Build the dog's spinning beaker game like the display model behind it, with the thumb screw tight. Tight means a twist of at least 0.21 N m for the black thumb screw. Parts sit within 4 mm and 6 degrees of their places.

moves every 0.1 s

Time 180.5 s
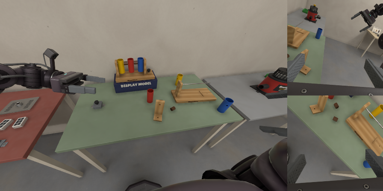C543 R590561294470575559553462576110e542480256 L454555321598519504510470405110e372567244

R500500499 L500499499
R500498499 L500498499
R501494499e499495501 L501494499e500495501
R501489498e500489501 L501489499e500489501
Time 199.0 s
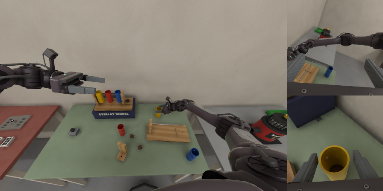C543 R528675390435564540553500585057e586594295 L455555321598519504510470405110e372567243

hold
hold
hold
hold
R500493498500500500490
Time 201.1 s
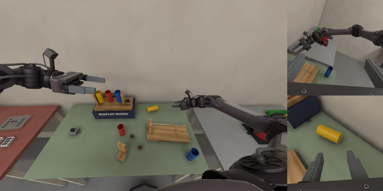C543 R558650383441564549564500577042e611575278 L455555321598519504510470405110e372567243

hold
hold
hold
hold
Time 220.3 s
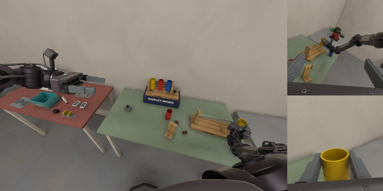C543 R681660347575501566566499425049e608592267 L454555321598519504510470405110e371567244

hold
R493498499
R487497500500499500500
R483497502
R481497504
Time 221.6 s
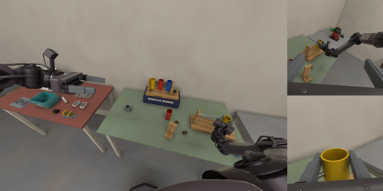C543 R656659355574502567567499426049e608589271 L454555321598519504510470405110e371567244

R457498513
R457499512
R462499511
R469499509
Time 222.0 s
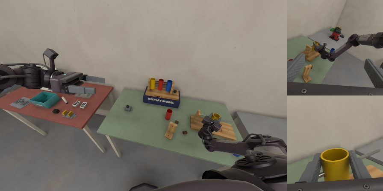C543 R638659361574502567567499426049e604594275 L454555321598519504510470405110e372567243

R477499506
R485498503
R493498501
hold
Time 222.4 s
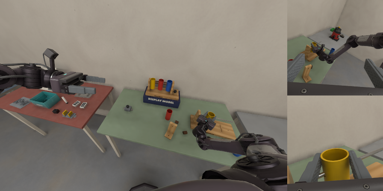C543 R631659363574502567567499426049e601596276 L455555321598519504510470405110e372567243

hold
hold
hold
R500499498
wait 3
R499499498500500500510
hold
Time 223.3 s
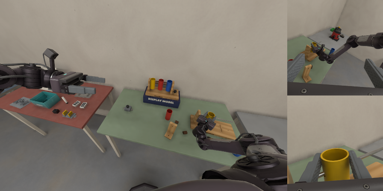C543 R631659363574502567567499426049e601596276 L454555321598519504510470405110e372567243

hold
hold
hold
R500498499
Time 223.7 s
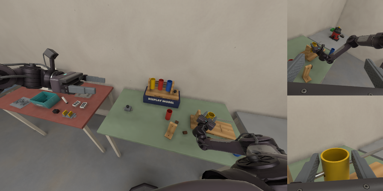C543 R631660363574502567567499426059e601596276 L454555321598519504510470405110e372567244

R498496498
R495492495
R489485491
R483477487
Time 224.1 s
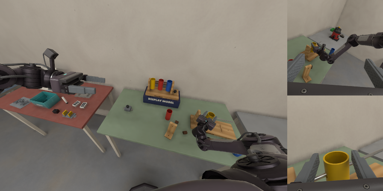C543 R628655361574502567567499426059e602594276 L454555321598519504510470405110e372567243

R479475491499498502500
R477480501496495504500
R472487514494492505494
R464494524492489508500
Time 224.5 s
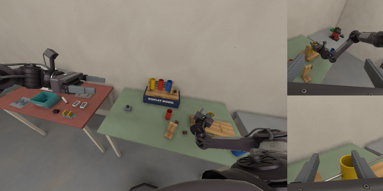C543 R617648364567512573573499432059e607586277 L454555321598519504510470405110e372567244

R458498529489487510500
R455500531488486510500
R453502531487485509500
R452503531486485509500
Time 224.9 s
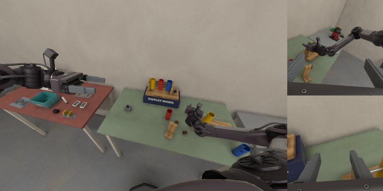C543 R597649378548534581586499449053e611578276 L455555321598519504510470405110e372567244

R452503530485485509500
R453503529485485508500
R456502528485486506500
R460502525486487505500e485510518
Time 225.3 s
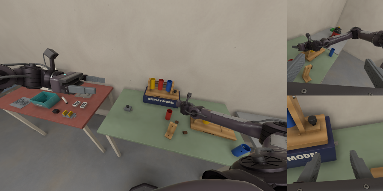C543 R577651391527556579595499468053e609579279 L455555321598519504510470405110e372567243

R468502518489489504500
R478501511492493503500
R488500505495496501500
hold
